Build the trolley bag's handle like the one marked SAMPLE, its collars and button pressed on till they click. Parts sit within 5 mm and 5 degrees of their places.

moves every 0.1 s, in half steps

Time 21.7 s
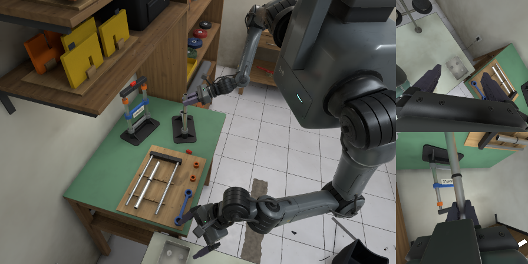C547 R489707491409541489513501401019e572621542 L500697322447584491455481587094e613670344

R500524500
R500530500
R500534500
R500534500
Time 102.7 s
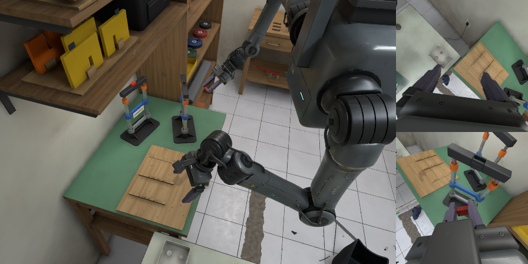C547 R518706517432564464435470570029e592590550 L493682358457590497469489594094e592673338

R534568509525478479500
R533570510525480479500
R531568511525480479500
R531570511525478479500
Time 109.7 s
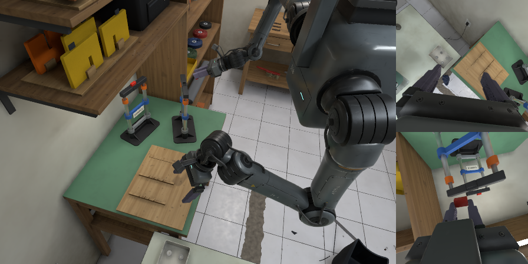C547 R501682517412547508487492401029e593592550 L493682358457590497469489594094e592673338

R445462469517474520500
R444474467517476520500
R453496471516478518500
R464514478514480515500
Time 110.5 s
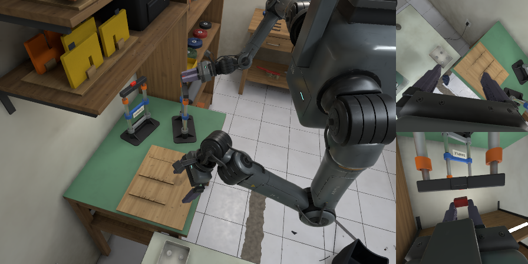C547 R487682509405529491512511401029e594608547 L493682358457590497469489594094e592673338

R500506500501498502500
hold
hold
R501508502
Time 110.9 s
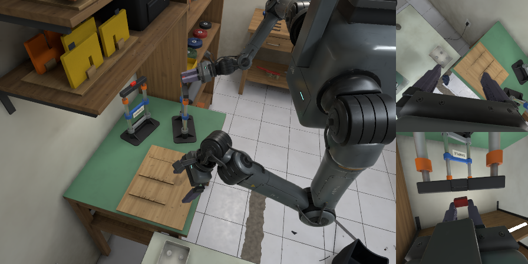C547 R487683509405528491513511401029e594609547 L493682358457590497469489594094e592673338

R501518502
R500518500498500501500
R497512499
R496506498
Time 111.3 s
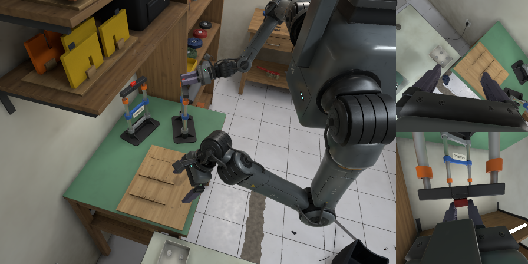C547 R487687509404528491513510401029e594612546 L493682358457590497469489594094e592673338

R494502494499500503500
R498502497493498512500
R503502501486498523500e501538487
R507504503482498528500
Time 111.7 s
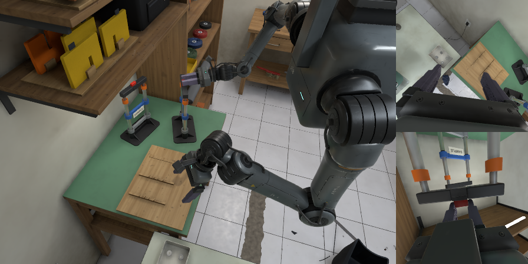C547 R487687509402516488513505401029e594617545 L493682358457590497469489594094e592673338

R507502503484498527500
R507504503489500516500
R504506502
R501506502
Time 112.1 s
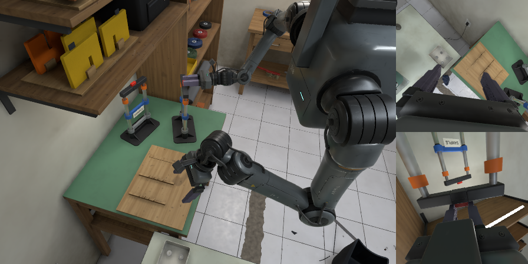C547 R488688509401505487513499401029e595625541 L493682358457590497469489594094e592673338

R501506502
R501512502
R502518499
R503526501
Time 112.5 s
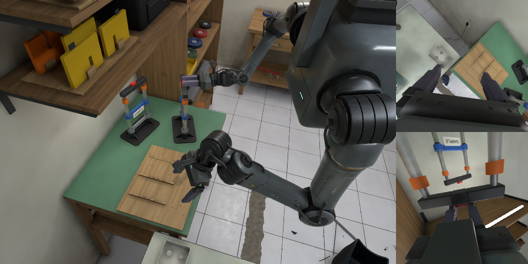C547 R487688509401502487513500401029e595627540 L492682358457590497469488594094e592673338

R506532498
R509534499
hold
R512524500
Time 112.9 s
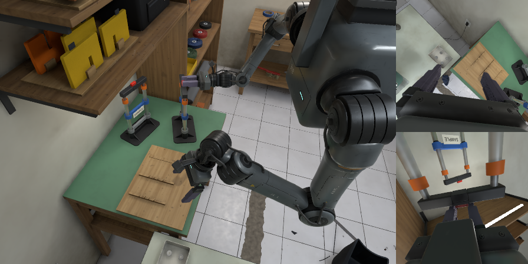C547 R487688509401501487513499401029e595629539 L492682358457590497469488594094e592673338

R512514500
R509504499
R504498500
R502496499
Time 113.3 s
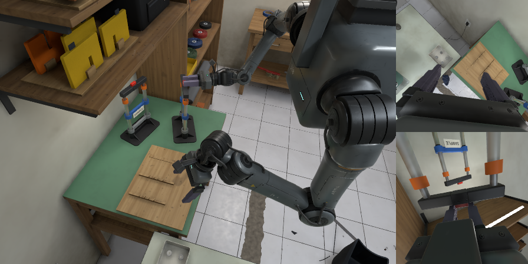C547 R488688509401505487513499401029e596626541 L493682358457590497469489594094e592673338

R500494500
hold
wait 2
R500502500
R500504500501500502515
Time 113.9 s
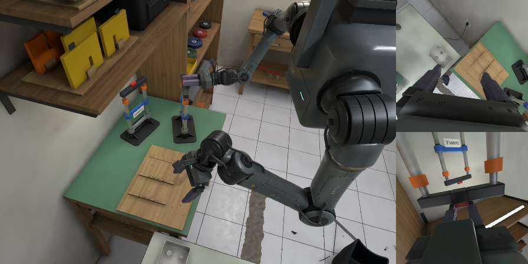C547 R488688509401505487513499401029e596625541 L493682358457590497469489594094e592673338

hold
R500502500500500500500
hold
hold
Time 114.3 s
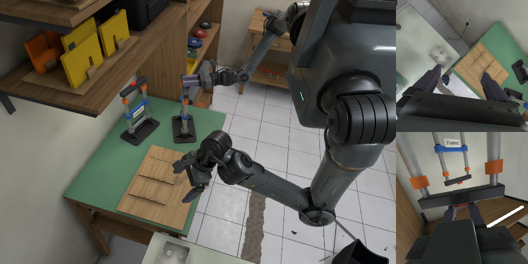C547 R488688509401505487513500401040e596626541 L493682358457590497469489594094e592673338

hold
R500500500501500497500
R497498499502500485500
R494496499503500472500
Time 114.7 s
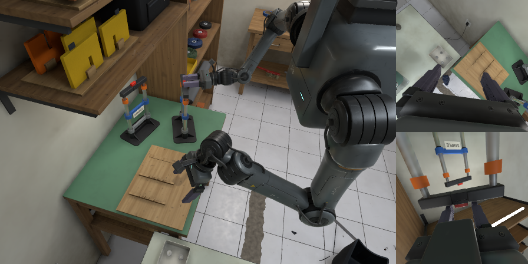C547 R488688509401510487513500401044e595623542 L493682358457590497469489594094e592673338

R494496502503500467500
R497498499505500466500
R499496498505498466500
R497496499505498466500
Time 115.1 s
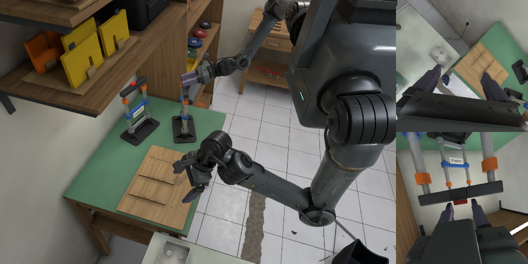C547 R487687509407535488513500401044e593608547 L493682358457590497469489594094e592673338

R498496501505500466500
R499496498504500465500
R499496498504500465500
R500496500505500466500
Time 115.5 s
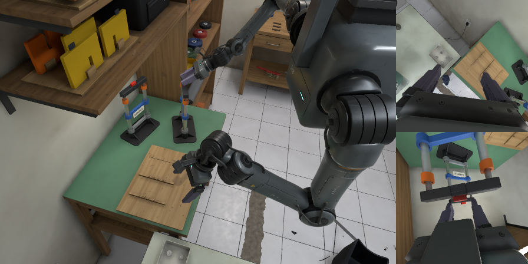C547 R487686509419558489513499401044e591597549 L493682358457590497469489594094e592673338

R500496500505500466500
R503496501503500467500
R503496501503500479500
hold
